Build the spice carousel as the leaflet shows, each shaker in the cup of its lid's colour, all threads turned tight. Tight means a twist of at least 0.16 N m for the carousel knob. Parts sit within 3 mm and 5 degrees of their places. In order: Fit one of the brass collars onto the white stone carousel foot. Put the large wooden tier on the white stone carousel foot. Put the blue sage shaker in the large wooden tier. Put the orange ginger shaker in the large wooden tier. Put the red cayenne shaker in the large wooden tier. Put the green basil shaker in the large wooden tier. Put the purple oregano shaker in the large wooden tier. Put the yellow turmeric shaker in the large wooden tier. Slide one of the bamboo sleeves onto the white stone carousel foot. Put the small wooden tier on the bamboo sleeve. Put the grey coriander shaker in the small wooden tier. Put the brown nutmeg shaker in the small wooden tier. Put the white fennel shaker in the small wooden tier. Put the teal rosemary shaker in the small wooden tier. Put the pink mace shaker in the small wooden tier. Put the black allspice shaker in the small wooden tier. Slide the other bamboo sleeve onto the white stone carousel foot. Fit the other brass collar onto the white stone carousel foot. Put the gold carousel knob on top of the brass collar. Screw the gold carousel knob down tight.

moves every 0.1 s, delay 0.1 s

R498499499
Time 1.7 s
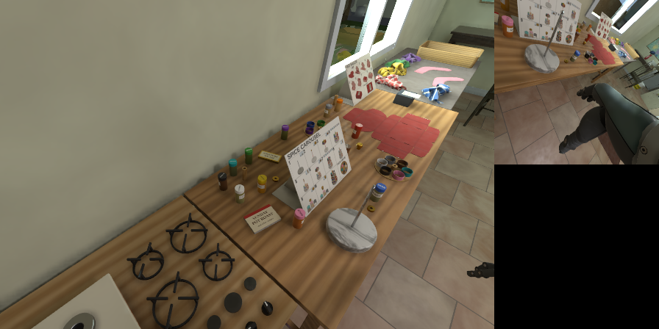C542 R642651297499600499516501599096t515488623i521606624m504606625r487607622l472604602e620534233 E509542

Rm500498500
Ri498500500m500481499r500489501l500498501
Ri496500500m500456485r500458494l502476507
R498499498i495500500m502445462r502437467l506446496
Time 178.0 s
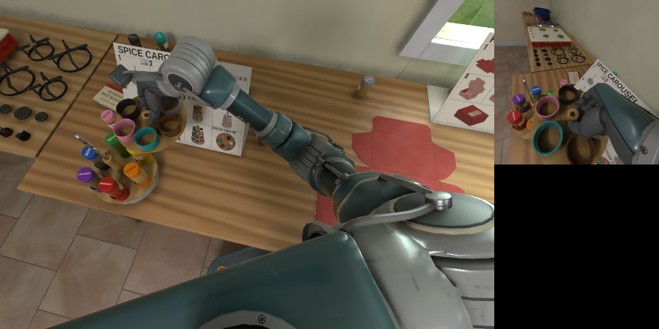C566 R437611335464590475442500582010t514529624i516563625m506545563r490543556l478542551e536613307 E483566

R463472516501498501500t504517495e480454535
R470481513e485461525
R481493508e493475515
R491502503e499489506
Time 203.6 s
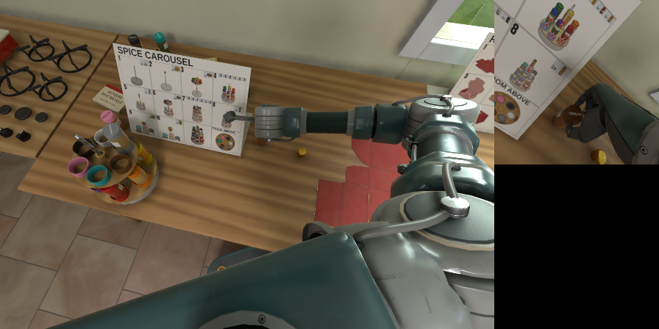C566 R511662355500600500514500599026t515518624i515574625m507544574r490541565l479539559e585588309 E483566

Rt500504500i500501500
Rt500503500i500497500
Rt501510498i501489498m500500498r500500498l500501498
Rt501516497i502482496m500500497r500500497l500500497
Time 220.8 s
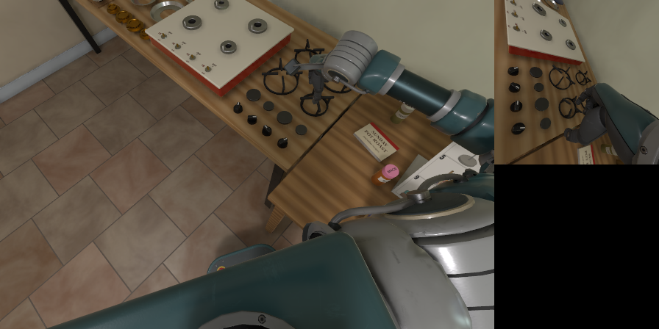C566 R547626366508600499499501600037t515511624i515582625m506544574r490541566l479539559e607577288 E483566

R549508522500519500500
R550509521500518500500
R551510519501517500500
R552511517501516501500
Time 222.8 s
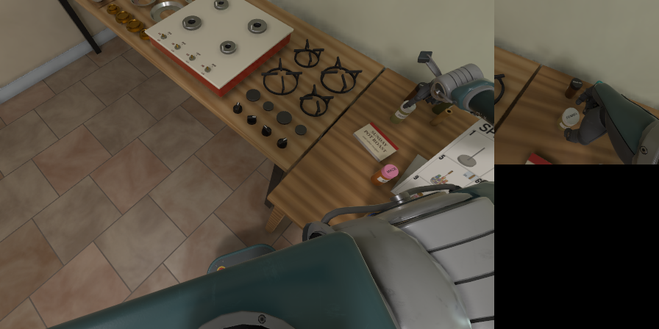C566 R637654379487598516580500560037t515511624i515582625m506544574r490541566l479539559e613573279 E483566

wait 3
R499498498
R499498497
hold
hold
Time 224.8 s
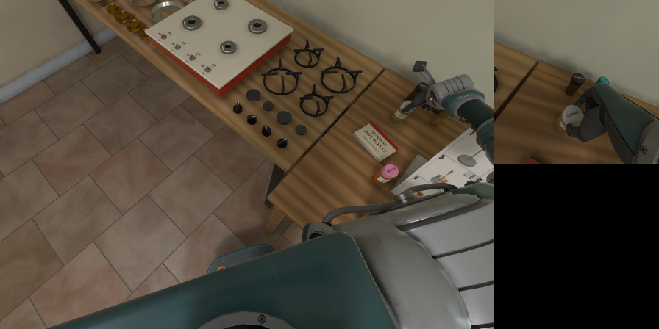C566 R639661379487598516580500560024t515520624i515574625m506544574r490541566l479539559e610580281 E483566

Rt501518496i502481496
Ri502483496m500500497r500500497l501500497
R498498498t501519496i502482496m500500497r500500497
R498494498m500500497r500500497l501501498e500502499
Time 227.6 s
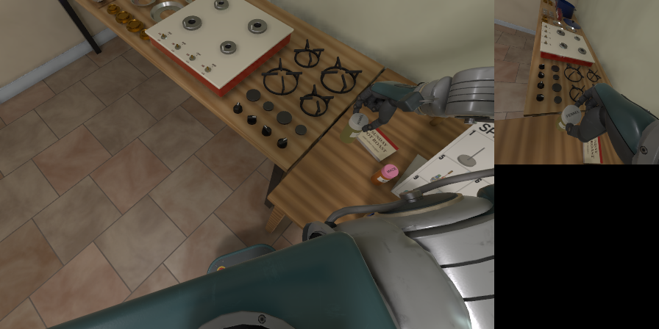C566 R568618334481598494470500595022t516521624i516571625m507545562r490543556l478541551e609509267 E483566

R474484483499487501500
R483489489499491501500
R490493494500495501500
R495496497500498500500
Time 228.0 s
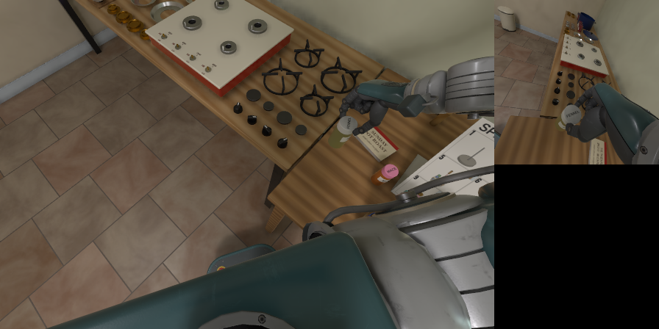C566 R559612328482598490454500589022t516521624i516571625m507545562r490543556l478541551e604500269 E483566

R498498498
hold
hold
hold
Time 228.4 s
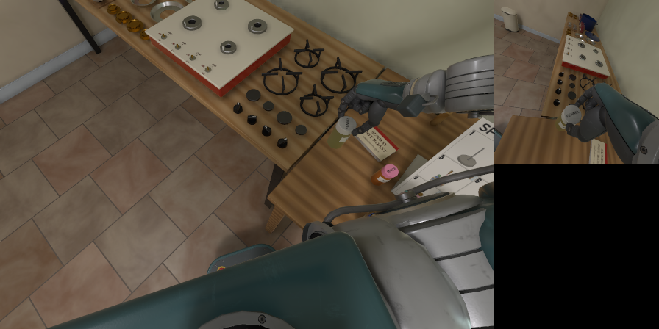C566 R558611328482598490453501588022t516521624i516571625m507545562r490543556l478541551e603499269 E483566

hold
R499500500
hold
hold
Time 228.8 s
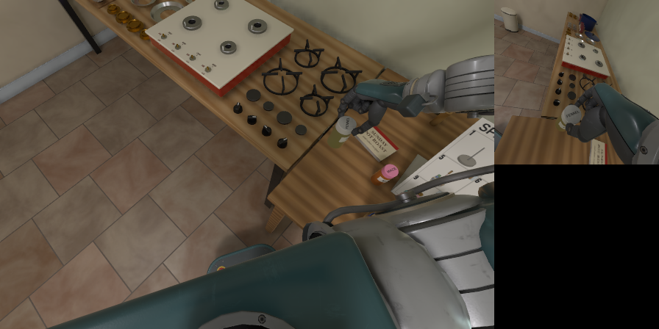C566 R558611328482598490453500588022t516521624i516571625m507545562r490543556l478541551e603499269 E483566

hold
Rt501519496 B499499500
B497497500
B492492500
B487486500
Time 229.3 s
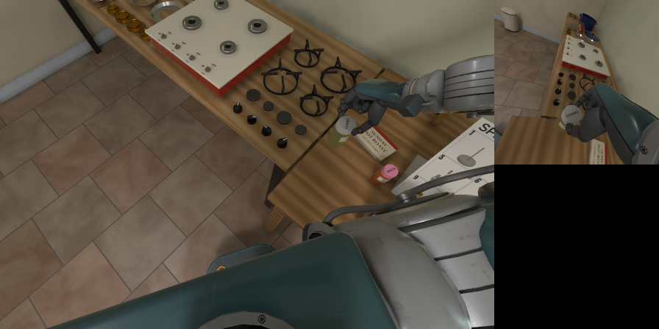C566 R558611328482598490453501588022t516521624i516571625m507545562r490543556l478541551e603499269 E483566

B481479499
B476473499
B470468499
B466464500
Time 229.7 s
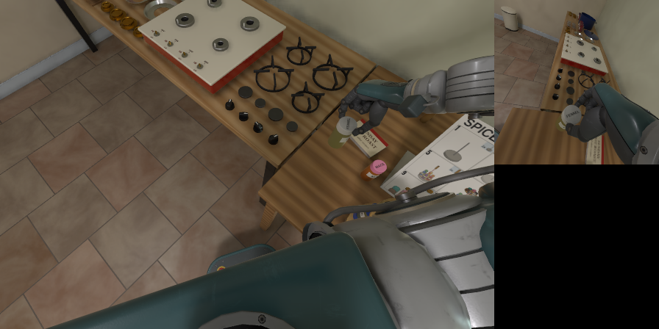C566 R559611328482598490453501588022t516521624i516571625m507545562r490543556l478541551e604499268 E483566

B463461499
B461458499
B458455499
B456453499
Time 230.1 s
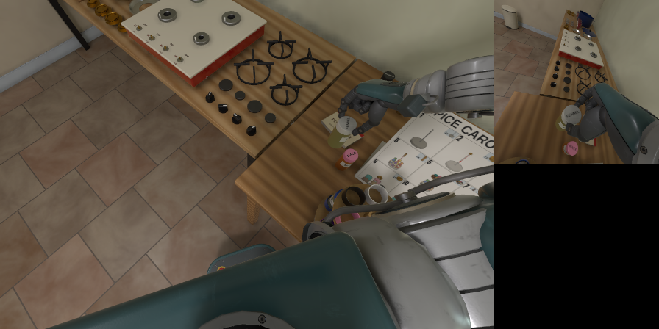C566 R558611328482598490453500588022t516521624i516571625m507545562r490543556l478541551e603499269 E483566

B455452499
B455452499
B456452499
B457453499
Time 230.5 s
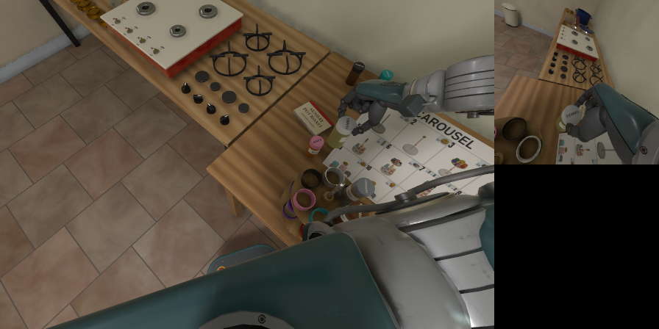C566 R558611328482598490453500588022t516521624i516571625m507545562r490543556l478541551e603499269 E483566

B459455499
B461458499
B464462499
B468466500
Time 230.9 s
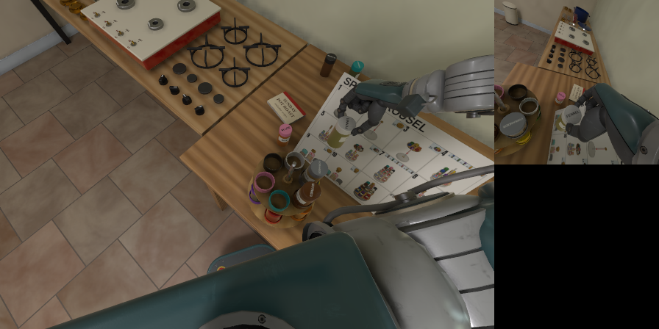C566 R557611328482598490453500588022t516521624i516571625m507545562r490543556l478541551e602499269 E483566

B472471500
B477475500
B482481499
B488486499
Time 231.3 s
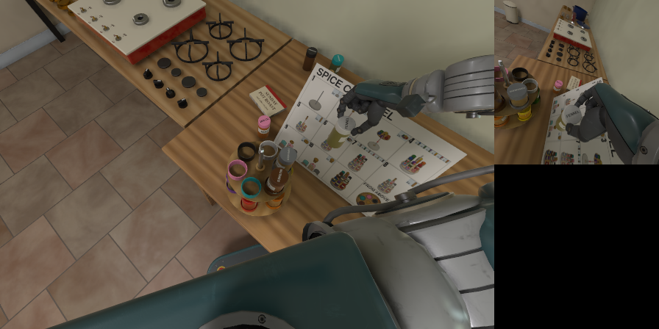C566 R557611328482598490453500588022t516521624i516571625m507545562r490543556l478541551e602499269 E483566

B493493500
hold
hold
hold
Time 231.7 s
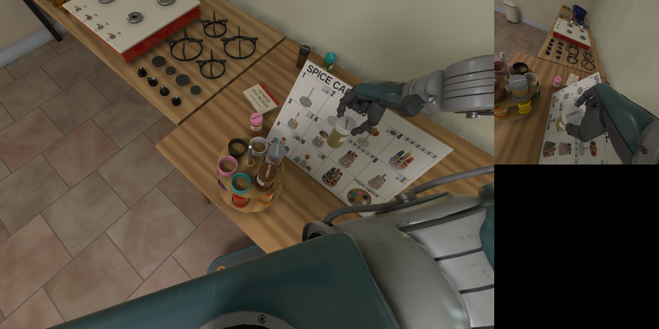C566 R557611328482598490453500588022t516521624i516571625m507545562r490543556l478541551e602499269 E483566

hold
hold
hold
hold
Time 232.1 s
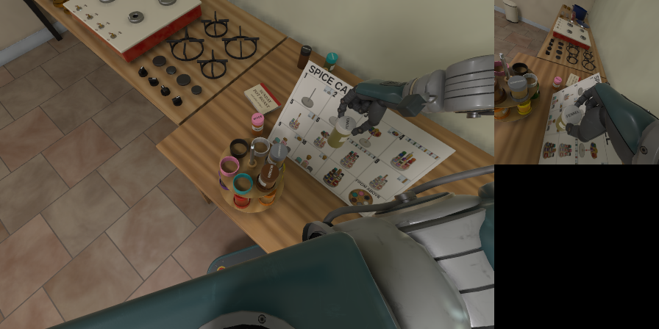C566 R558611328482598490453501588022t516521624i516571625m507545562r490543556l478541551e603499269 E483566

hold
R491497500500496500500
R482495501501491500500
R472498502501487500500e487494525
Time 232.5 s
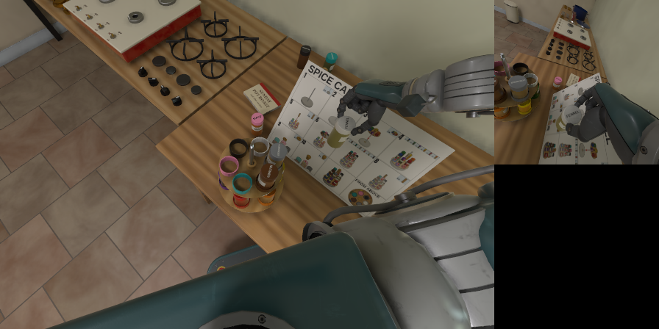C566 R557611328482598490452500587022t516521624i516571625m507545562r490543556l478541551e602499270 E483566

R466502502500484500500e484497533
R463502503500482500500
R464500504501482500500
R464499503501482500500
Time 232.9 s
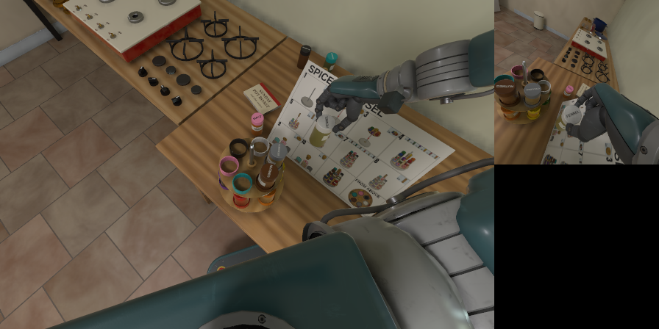C566 R544611329485598486433500574022t516521624i516571625m507545562r490543556l478541551e596497282 E483566

R464499502500482500500
R463499501500482500500
R463499501501482500500
R464499502501482500500
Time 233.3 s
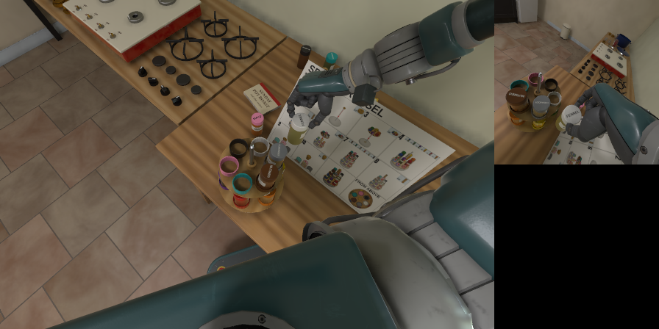C566 R529611331490598483416500554022t516521624i516571625m507545562r490543556l478541551e586496295 E483566

R464498501501482500500
R464497497500482501500
R467496493499483501500
R476499489499486500500
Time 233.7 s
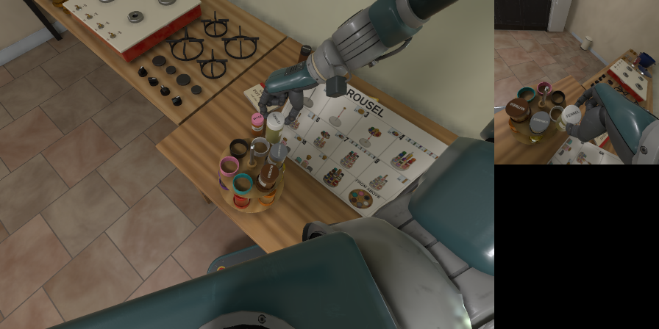C566 R514611331494598482404500530022t516521624i516571625m507545562r490543556l478541551e573495305 E483566

R484503489499490500500
R492507491500494501500
R497507496500497501500
R500505498
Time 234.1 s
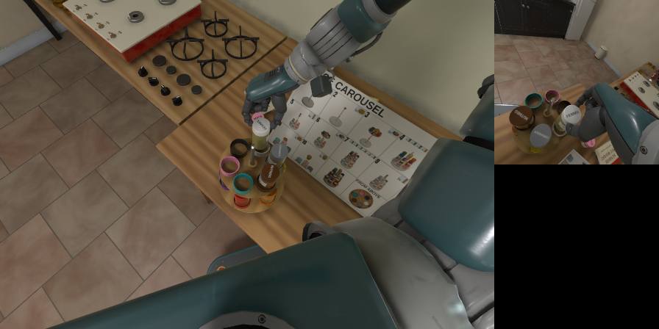C566 R507612327497598480401500514022t516521624i516571625m507545562r490543556l478541551e566496310 E483566

hold
hold
hold
hold
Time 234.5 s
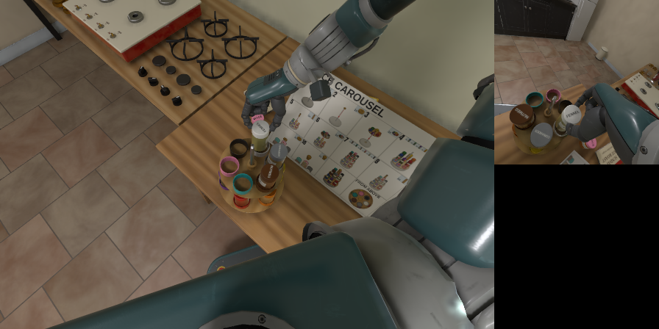C566 R507614327497598479401500513022t516521624i516571625m507545562r490543556l478541551e566497311 E483566

R501502501
R503505502
R502507502
R500508500
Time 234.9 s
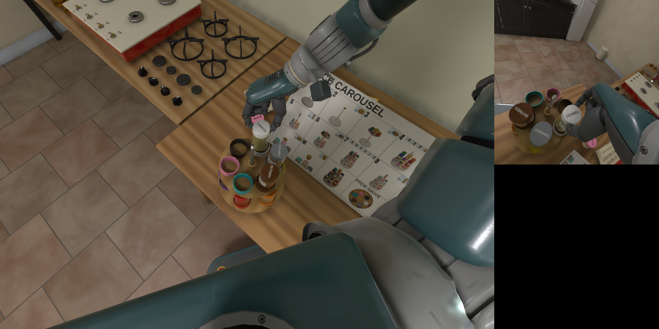C566 R508615328497598479401500513022t516521624i516571625m507545562r490543556l478541551e567498312 E483566

R499511499
R498512499
R498511499
R499508499
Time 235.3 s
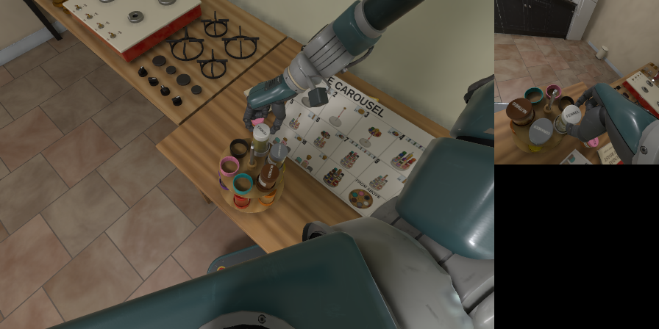C566 R508619328497598479401500513022t516521624i516571625m507545562r490543556l478541551e567502315 E483566

R499504499
hold
R499500498
hold
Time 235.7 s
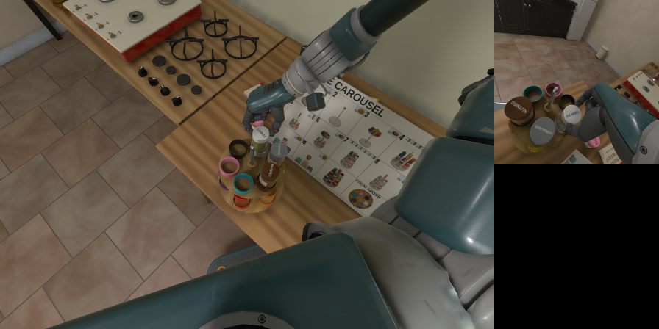C566 R508622328497598479401500513022t516521624i516571625m507545562r490543556l478541551e568505316 E483566

Rt500514497i501486497
R499500499500501500500t500505499i500495499
Rt500499500i500501500
Rt500499500
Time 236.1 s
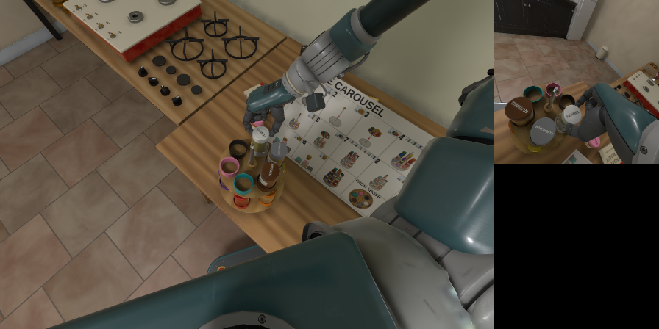C566 R508622328497598480401500514023t516520624i515571625m507545562r490543556l478541551e568505316 E483566

Rt501499500i501502500
Rt500498500i500502500
R499499498t500495500i500506500m500499502r500499501l500499501
R500493498t500492500i500507500m500499506r500498504l501498503
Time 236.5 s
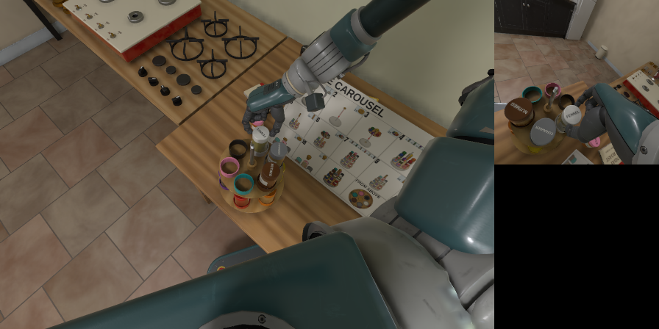C566 R508622328497598479401500514027t516518624i516574625m507545562r490543556l478541551e568505316 E483566

R500486499t500494500i500506500m500498507r500499503l500498505
R499486499t500498500m500499507r500499506
R500489498500501500500i499502500m500500506r500499505l500500502
R509487500499504500500r500499505l501500502
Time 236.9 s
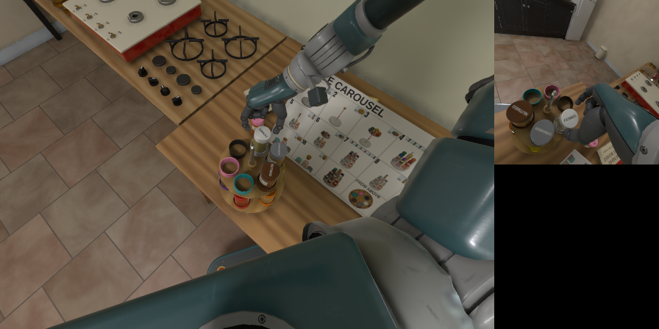C566 R508618329497598480401500514036t515511624i516581625m507543570r490541561l478539555e567501314 E483566

R520482502497509500500r500500502
R530481504496514501500r500500502l501500502
R535483506495517501500l500500502
R537486508494518502500
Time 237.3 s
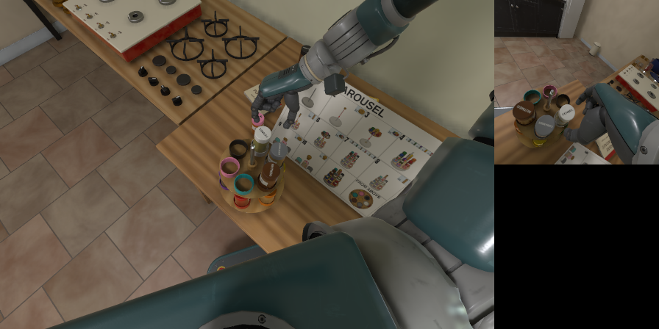C566 R515611330493597477403499526036t515511624i515582625m507543574r490540565l479539557e572496306 E483566

R535488510494518502500
R534490511495518502500
R533491510495518502500
R531492510495519503500
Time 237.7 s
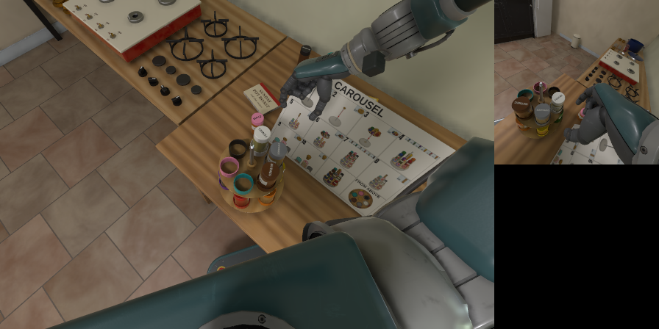C566 R530606334483594472414499551036t515511624i515582625m507543574r490540566l478539559e579493298 E483566

R530493511495519504500
R529494512495518504500
R529494513496518504500
R527495513497519504500
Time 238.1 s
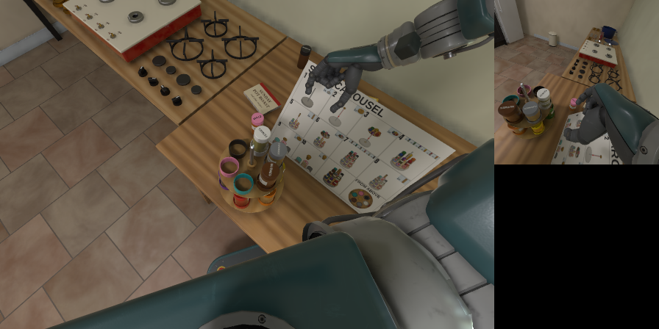C566 R543603339470591472431500572036t515511624i515582625m507543574r490540566l478539559e584492293 E483566

R526496513497519504500
R526497514497518504500
R525498514498518504500
R524499516498519504500
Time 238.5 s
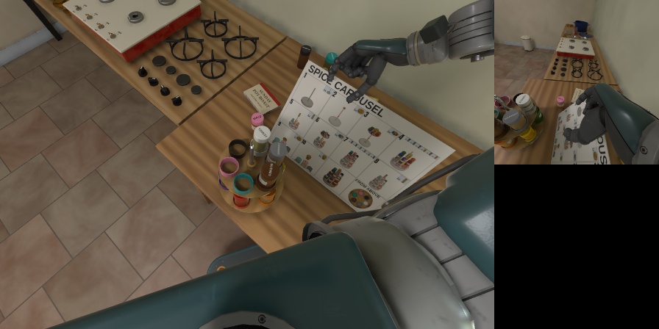C566 R554601346457587477453500589036t515511624i515582625m507543574r490540566l478539559e589494289 E483566

R523500516499519505500
R522501517499519505500
R521502518499519504500
R521504519500519503500
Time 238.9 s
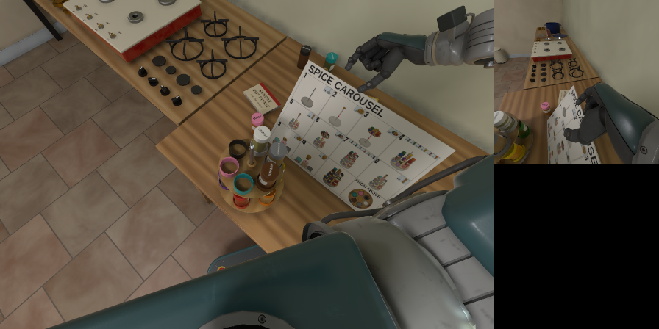C566 R564601354446583489480500598036t515511624i515582625m507543574r490540566l478539559e594497287 E483566

R520507520500519503500
R520509521501520503500
R519511523501520502500
R518514526501520501500
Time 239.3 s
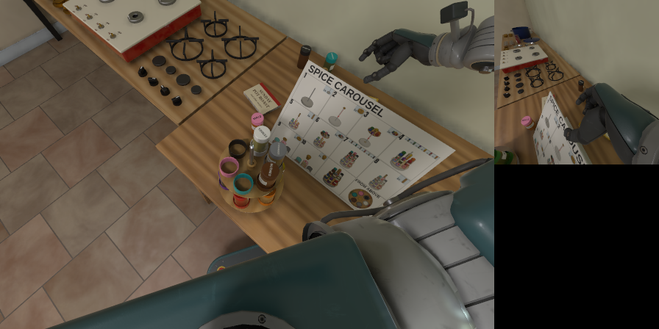C566 R573604364441580504508500600036t515511624i515582625m507543574r490540566l478539559e600504285 E483566

R518517528501520500500
R518522527500519499500
R517525526499517498500
R514530528499515497500
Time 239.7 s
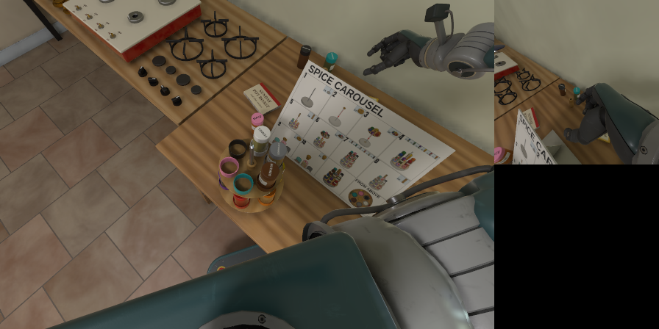C566 R581612376444580521536500593036t515511624i515582625m507543574r490540566l478539559e611521280 E483566

R512535532498515495500
R512541533497514493500
R513543532496512491500
R511541526495509492500
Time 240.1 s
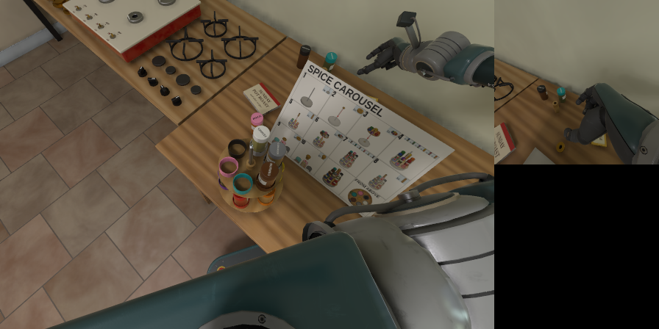C566 R587627390454584529554501584036t515511624i515582625m507543574r490540566l478539559e615554281 E483566

R508535521496507493500
R506526514497504494500
R503516507498502495500
R502507503499501497500
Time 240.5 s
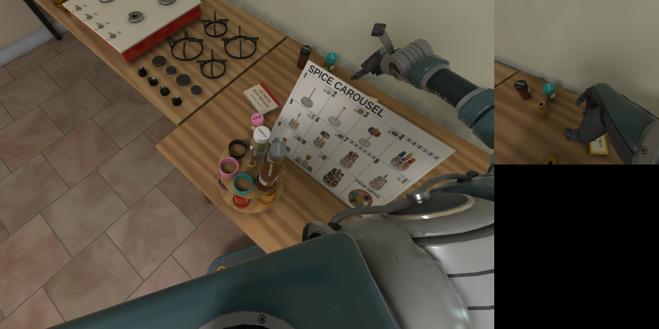C566 R591643399465590527562501578036t515511624i515582625m507543574r490540566l478539559e608576288 E483566

hold
hold
hold
hold
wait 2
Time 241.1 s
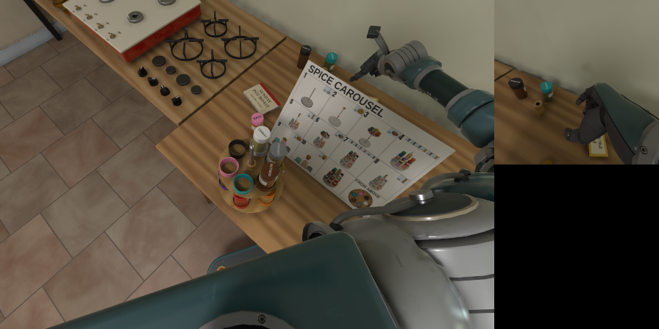C566 R591645401467591526563500578036t515511624i515582625m507543574r490540566l478539559e606578289 E483566

R500498498
hold
R499499498
hold
B501500500
B508501500
B519503501
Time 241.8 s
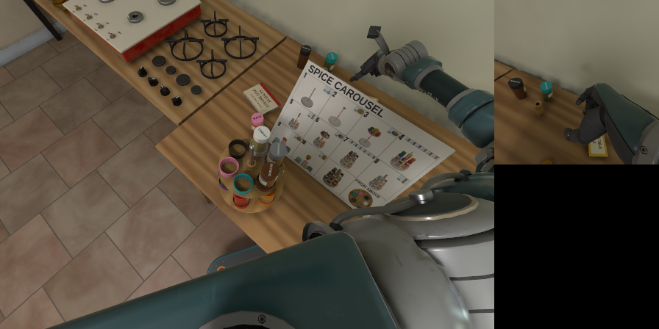C566 R592645401467591526563500578036t515511624i515582625m507543574r490540566l478539559e606578289 E483566

B532504501
B541505501
B546505501
B546506502
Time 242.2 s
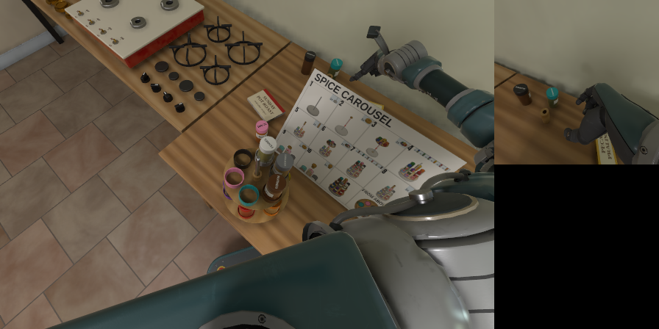C566 R591644401467591526563500578036t515511624i515582625m507543574r490540566l478539559e606578290 E483566

B543505502
B535504501
B524503500
B511502500
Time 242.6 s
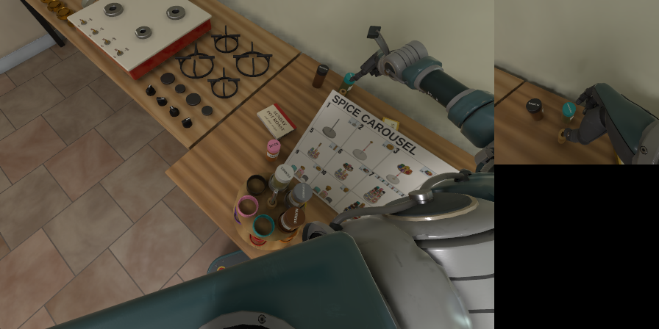C566 R592645400467591526563500578036t515511624i515582625m507543574r490540566l478539559e607578288 E483566

hold
hold
hold
hold
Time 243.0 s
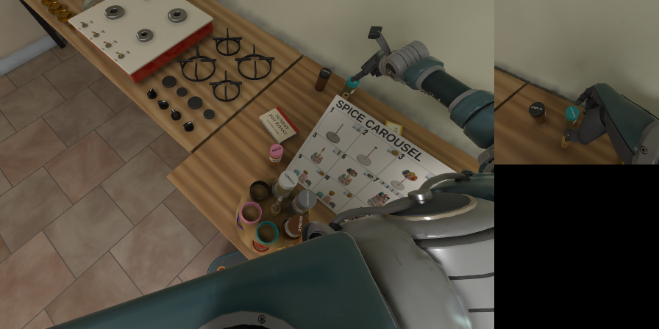C566 R592644400467591526563500578036t515511624i515582625m507543574r490540566l478539559e607577289 E483566

hold
hold
hold
hold
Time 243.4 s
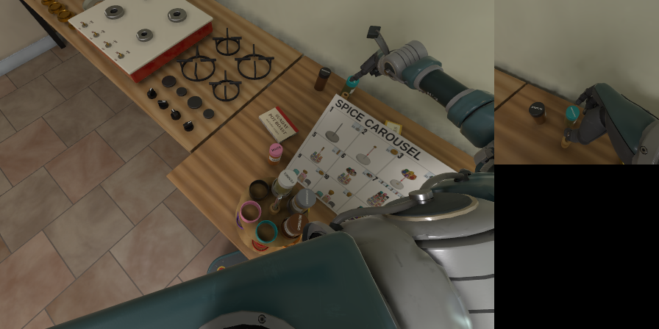C566 R591645401467591526563501578036t515511624i515582625m507543574r490540566l478539559e606578289 E483566

R500494500499500498500
R500492504498500496500
R501501510495499492500
R503513513491499490500
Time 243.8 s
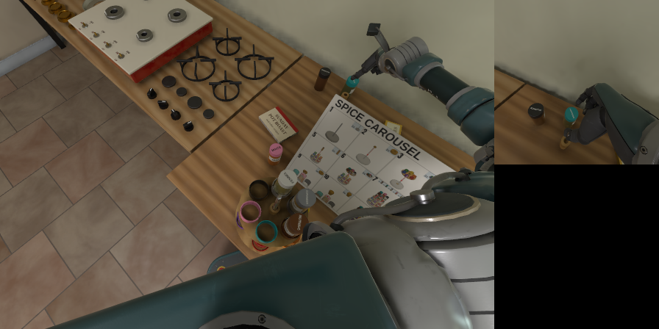C566 R592643402470592525563500578036t515511624i515582625m507543574r490540566l478539559e606578290 E483566

R502518513491499490500
R501518510494499492500
R500515504497500495500
R500510499
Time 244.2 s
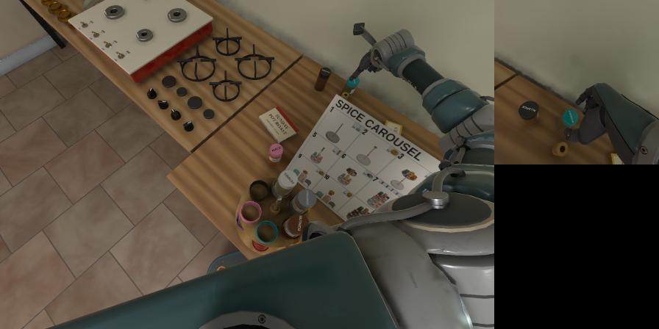C566 R594650407482597513561500579036t515511624i515582625m507543574r490540566l478539559e597584299 E483566

R500505498
hold
hold
hold
